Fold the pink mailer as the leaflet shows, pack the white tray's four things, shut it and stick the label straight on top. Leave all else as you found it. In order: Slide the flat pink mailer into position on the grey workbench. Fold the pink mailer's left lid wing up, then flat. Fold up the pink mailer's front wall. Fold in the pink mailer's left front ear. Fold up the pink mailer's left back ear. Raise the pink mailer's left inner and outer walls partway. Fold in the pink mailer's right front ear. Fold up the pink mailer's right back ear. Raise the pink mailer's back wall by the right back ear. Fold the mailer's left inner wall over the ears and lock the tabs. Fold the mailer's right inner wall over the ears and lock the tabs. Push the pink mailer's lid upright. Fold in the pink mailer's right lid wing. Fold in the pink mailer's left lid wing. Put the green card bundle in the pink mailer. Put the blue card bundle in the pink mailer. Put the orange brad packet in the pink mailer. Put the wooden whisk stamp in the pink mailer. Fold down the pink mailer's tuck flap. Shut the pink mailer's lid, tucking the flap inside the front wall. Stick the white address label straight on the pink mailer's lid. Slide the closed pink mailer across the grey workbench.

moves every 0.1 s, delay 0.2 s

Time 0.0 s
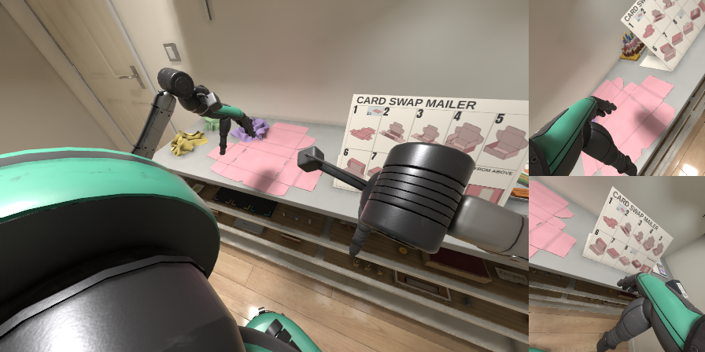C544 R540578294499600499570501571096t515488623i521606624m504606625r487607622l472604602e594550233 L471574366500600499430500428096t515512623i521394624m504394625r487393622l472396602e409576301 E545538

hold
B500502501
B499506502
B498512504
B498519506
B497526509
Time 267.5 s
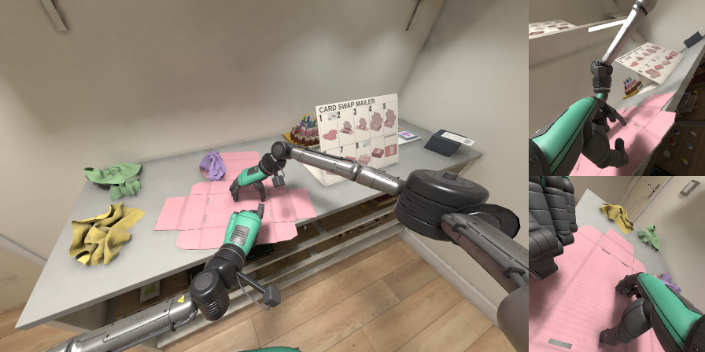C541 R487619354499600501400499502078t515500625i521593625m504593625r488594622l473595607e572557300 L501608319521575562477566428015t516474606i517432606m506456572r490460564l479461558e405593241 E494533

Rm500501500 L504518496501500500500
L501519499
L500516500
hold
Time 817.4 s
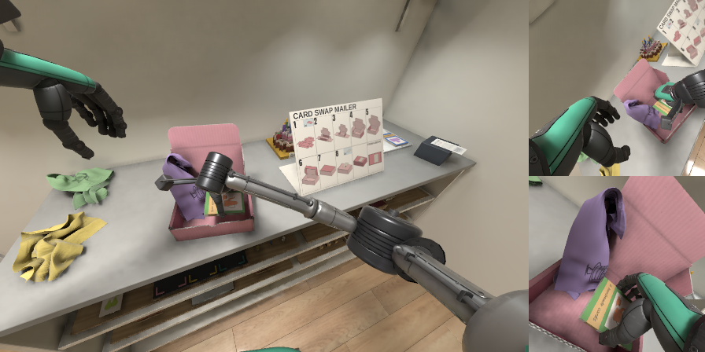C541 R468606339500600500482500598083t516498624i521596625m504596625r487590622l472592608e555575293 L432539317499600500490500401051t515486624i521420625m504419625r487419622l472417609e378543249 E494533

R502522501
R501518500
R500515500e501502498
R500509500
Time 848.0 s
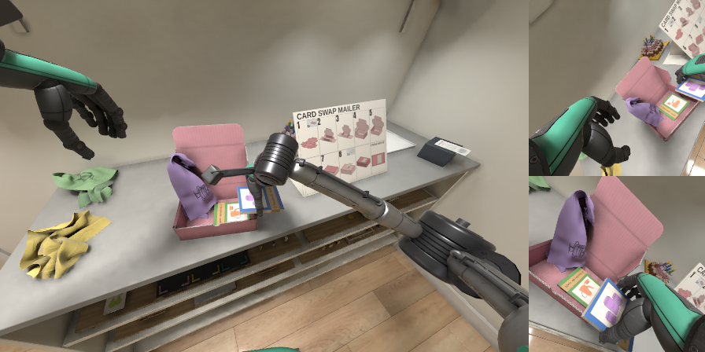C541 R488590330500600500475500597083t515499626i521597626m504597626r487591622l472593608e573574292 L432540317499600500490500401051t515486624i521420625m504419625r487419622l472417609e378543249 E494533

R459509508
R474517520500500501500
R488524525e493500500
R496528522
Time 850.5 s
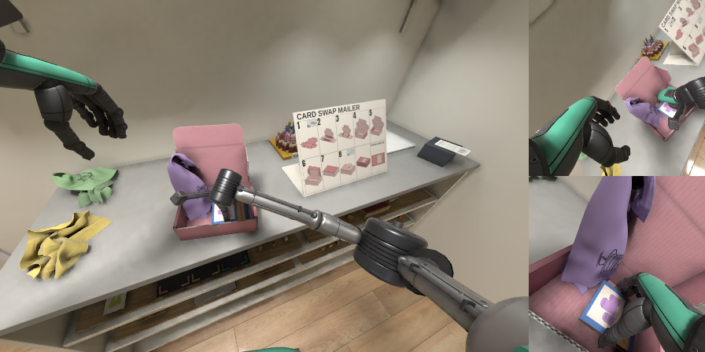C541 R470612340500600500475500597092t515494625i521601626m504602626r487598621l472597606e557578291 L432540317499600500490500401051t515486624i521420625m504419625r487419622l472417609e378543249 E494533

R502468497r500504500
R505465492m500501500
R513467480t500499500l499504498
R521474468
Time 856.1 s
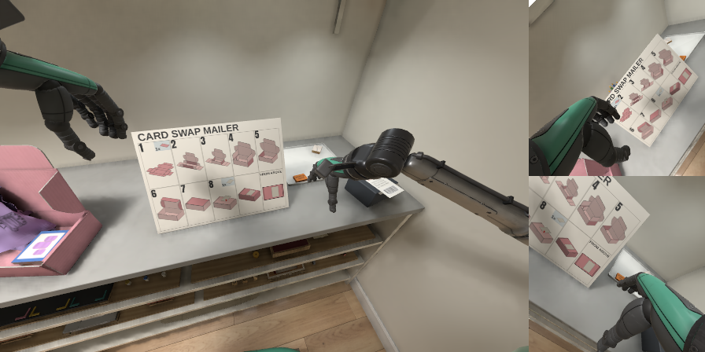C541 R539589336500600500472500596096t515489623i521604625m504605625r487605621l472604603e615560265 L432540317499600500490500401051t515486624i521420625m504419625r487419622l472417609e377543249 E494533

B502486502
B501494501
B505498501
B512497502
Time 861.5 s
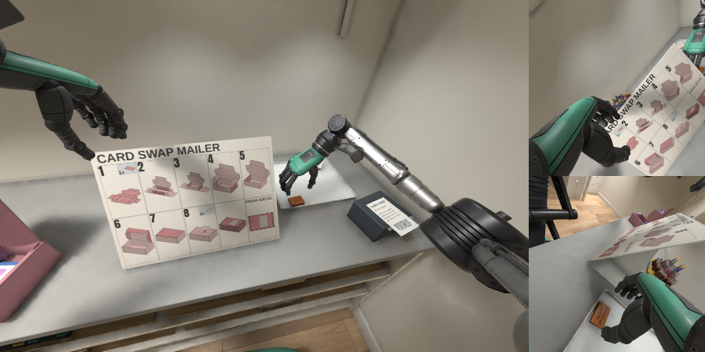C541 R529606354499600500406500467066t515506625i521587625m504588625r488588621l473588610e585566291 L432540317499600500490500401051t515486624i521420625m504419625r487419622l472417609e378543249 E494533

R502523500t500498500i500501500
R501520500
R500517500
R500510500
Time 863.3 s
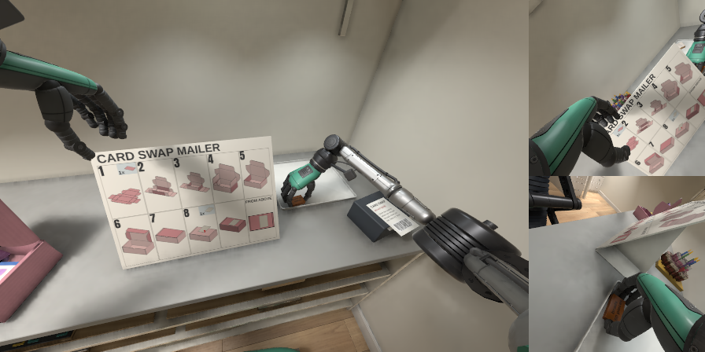C541 R530619354499600500405500467044t516518624i521577625m504578625r487573621l473574609e584571289 L432540317499600500490500401051t515486624i521420625m504419625r487419622l472417609e378543249 E494533

R500477500t501523494i500484497m500491498r501499500e506490503
R501470500500504500500t500516497i500488498m500493499r501501501
R502470500500508499500t500512498i499490499m500494499
R502474500500513500500t500509499i499492499m500495499
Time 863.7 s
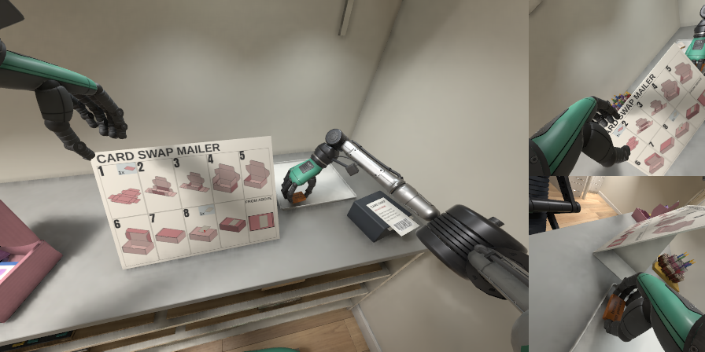C541 R530611354500600500405500469045t515517624i521577625m504577625r488571621l472572609e586568290 L432540317499600500490500401051t515486624i521420625m504419625r487419622l472417609e378543249 E494533

R503479501500517500500t500508499r500501500
R503484501499520500500t500511499i500491499m500494499
R503487502500520501500t501516497i500489498m500493498r500501500
R503489501500520501500t502519497i500488498m500493499
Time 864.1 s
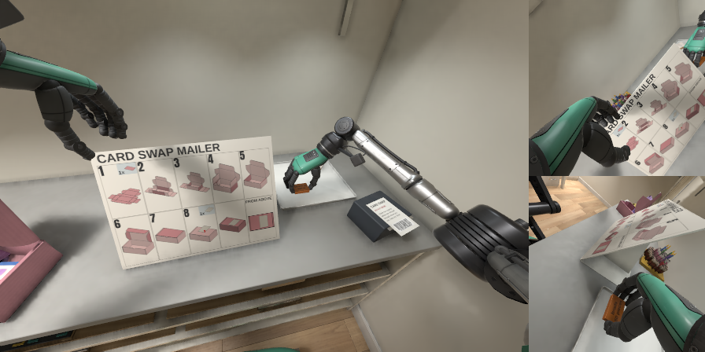C541 R531602354500600500400500491046t515516625i521576626m504577625r488571621l472572609e592566287 L432540317499600500490500401051t515486624i521420625m504419625r487419622l472417609e378543249 E494533

R503490500500519500500
R503490500500519500500t502518497
R504491499500519500500t501517497i499489498
R504491498500519501500
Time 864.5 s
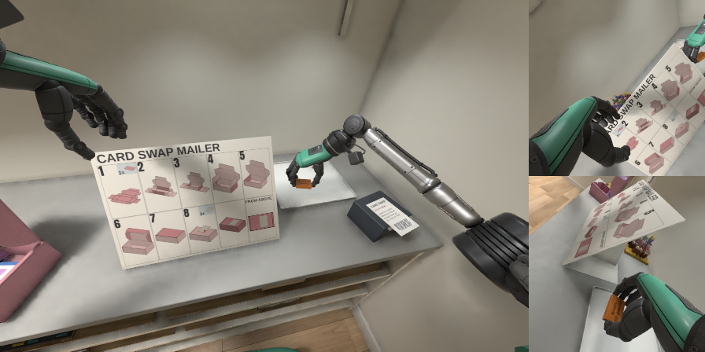C541 R532598355500600500402500520045t515516625i522576626m504577626r488571621l472572609e597566283 L432540317499600500490500401051t515486624i521420625m504419625r487419622l472417609e378543249 E494533

R504492496500519501500t501515497i499490498
R504492494500520500500
R504492492500520500500
R504493491500519500500t502518497i500489498
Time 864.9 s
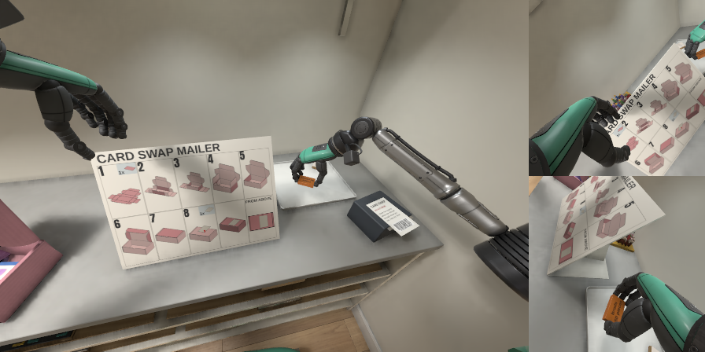C541 R534595354500600500411500546045t515516624i521576625m504576626r487571621l472572609e603566278 L432540317499600500490500401051t515486624i521420625m504419625r487419622l472417609e378543249 E494533

R504494489500519500500t502520497i500488498m500493498r501500500
R504494487500519500500
R505494486500519500500i499488498e514491487
R505495484500519500500t502519497
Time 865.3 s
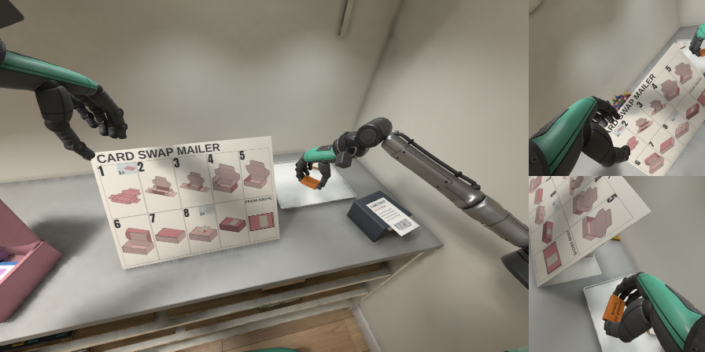C541 R536592349500600500428500569045t515516624i521575625m504576626r488571621l472572609e608564273 L432540317500600500490500401051t515486624i521420625m504419625r487419622l472417609e378543249 E494533

R505495483500520500500t501518497i499489498
R505496482500520500500
R506495482500519500500t501516497r500501500
R505495482500519500500m500494498
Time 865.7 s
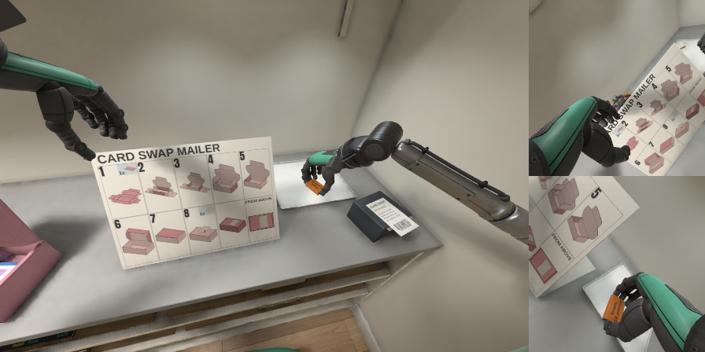C541 R538590343500600501450500587045t515516624i521576625m504576625r488571621l472572609e613561268 L432540317499600500490500401051t515486624i521420625m504419625r487419622l472417609e378543249 E494533

R505496483499518500500m500494499
R503497490499512500500t501518497
Rt501520497i500488498m500493499
R500500500500500500500
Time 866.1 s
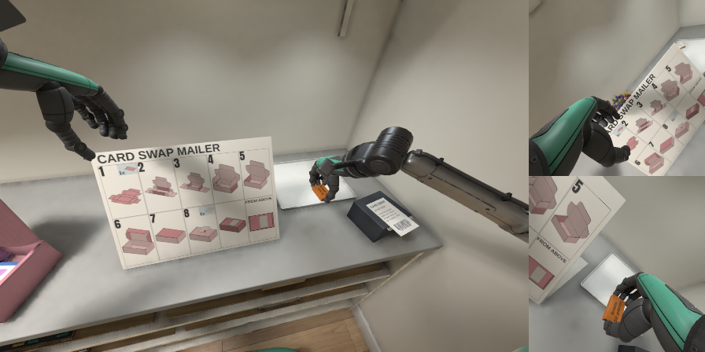C541 R540589336500600500472500596045t515516624i521576625m504576626r488571621l472572609e616560265 L432540317499600500490500401051t515486624i521420625m504419625r487419622l472417609e378543249 E494533

Rt501519497
Rt501517497i499489498
Rt501515497i499490498m500494498
Rt501514498 B492503498
B479509496
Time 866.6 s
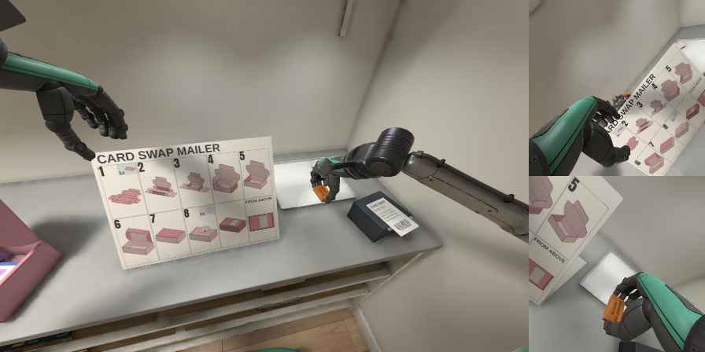C541 R540589336500600500472500596045t515516624i521576625m504576626r488571621l472572609e616559265 L432540317499600500490500401051t515486624i521420625m504419625r487419622l472417609e378543249 E494533

Rt501518497i500489498 B465515493
Rt501521496i500488498m500493498 B457518491
B453519490
B457518491
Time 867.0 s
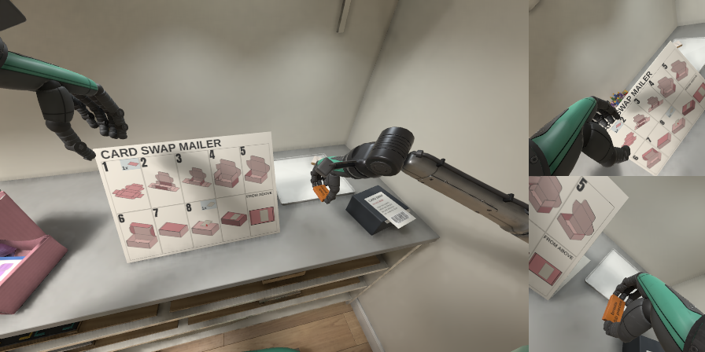C541 R540589336500600500472500596045t515516624i521575625m504576625r488571621l472572609e615559261 L432540317499600499490499401051t515486624i521420625m504419625r487419622l472417609e377543245 E494533

Ri499488498 B466514493
B480508496
B492504498
Rt501519497 B499505499
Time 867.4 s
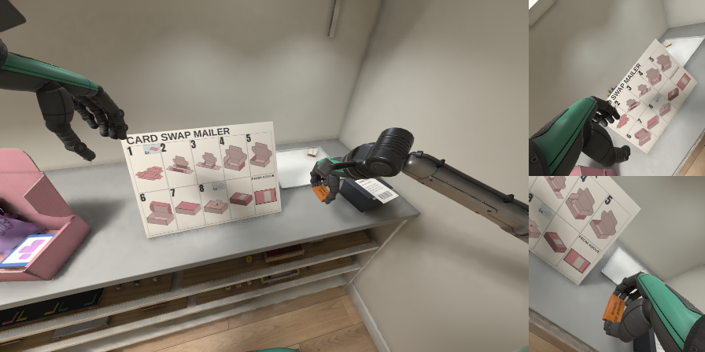C541 R540588337500600501472499596045t515516624i521576625m504576625r488571621l472572609e616560266 L432540317500600500490500401051t515486624i521420625m504419625r487419622l472417609e378543249 E494533

B499509499
B497514498
B496519497
B495524497
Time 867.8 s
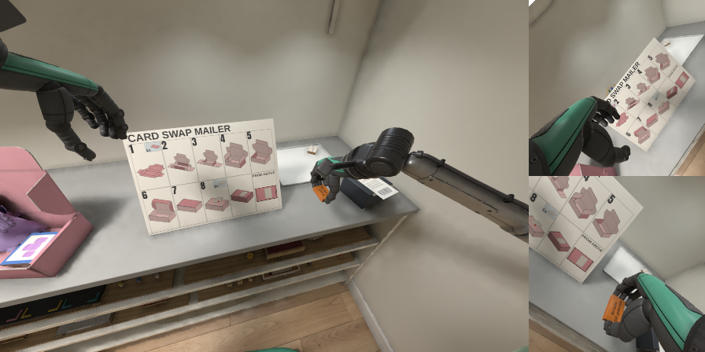C541 R540589336500600500472500596045t515516624i521576625m504576625r488571621l472572609e614559264 L432540317499600499490499401051t515486624i521420625m504419625r487419622l472417609e376543247 E494533

B494529497
B494533496
B494537495
Rt501518497i499489498 B493541494
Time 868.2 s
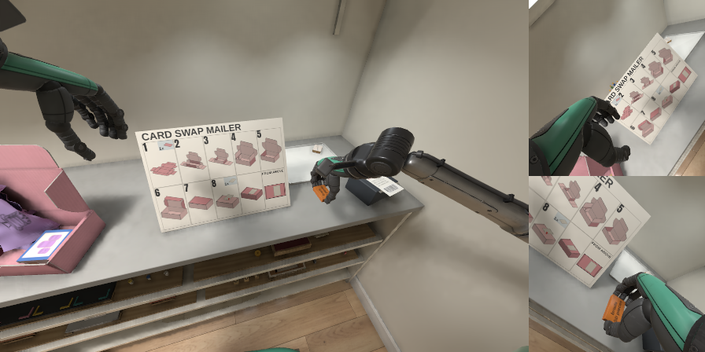C541 R540589336500600500472500596045t515516624i521576625m504576625r488571621l472572609e613559264 L432540317499600500490500401051t515486624i521420625m504419625r487419622l472417609e376543248 E494533

R499499499 B491545494
B490548494
B490551493
B490554493
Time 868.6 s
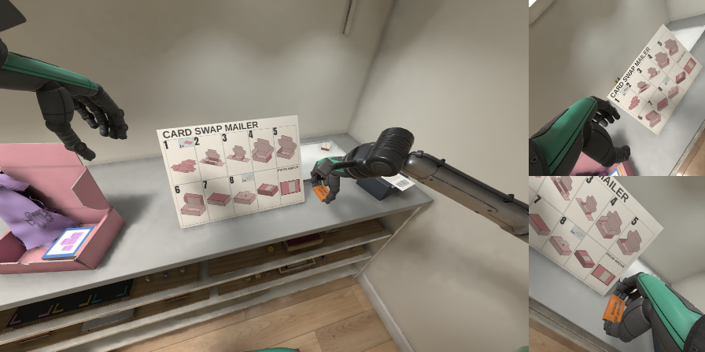C541 R540589336500600500472500596045t515516624i521576625m504576625r488571621l472572609e613559264 L432540317499600500490500401051t515486624i521420625m504419625r487419622l472417609e375543248 E494533

B490556493
B489557493
B489558492
B488559492
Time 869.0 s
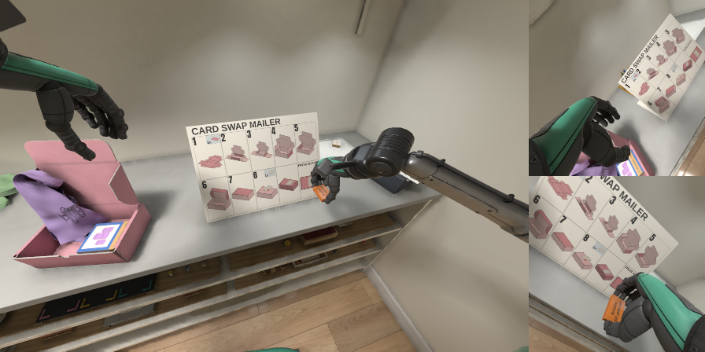C541 R540589336500600500472500596045t515516624i521576625m504576625r488571621l472572609e613559264 L432540317499600500490500401051t515486624i521420625m504419625r487419622l472417609e375543248 E494533

B489560492
B489560492
B489560492
B488559492
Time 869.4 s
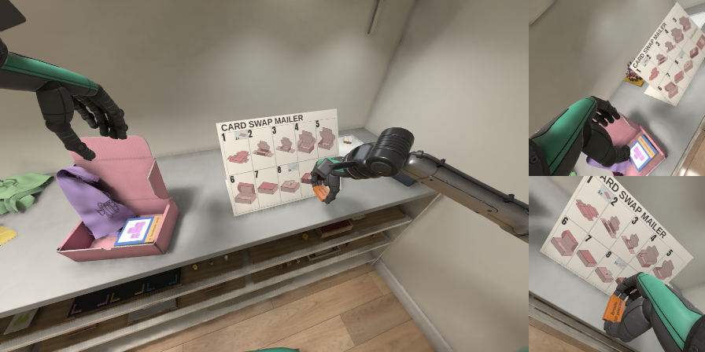C541 R540589336500600500472500596045t515516624i521576625m504576625r488571621l472572609e613560264 L432540317499600500490500401051t515486624i521420625m504419625r487419622l472417609e375543248 E494533

B489557492
B489555493
B490553493
B490551493
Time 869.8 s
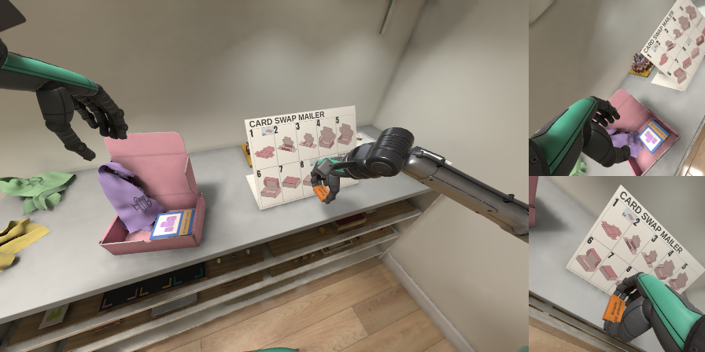C541 R540589336500600500472500596045t515516624i521576625m504576625r488571621l472572609e613560264 L432540317500600500490500401051t515486624i521420625m504419625r487419622l472417609e376543248 E494533

B491548494
B492544495
B493540495
B493537495
